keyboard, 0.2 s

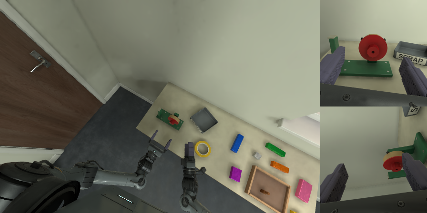R 175 777 58, 7 0 100, 0 100 0, 94. L 21 802 115, 53 0 85, 84 13 -53, 94. Base. Camera 932, 0 93 37, 100 0 0

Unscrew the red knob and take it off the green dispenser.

L> d5 f5 w9 i2 j2 x40
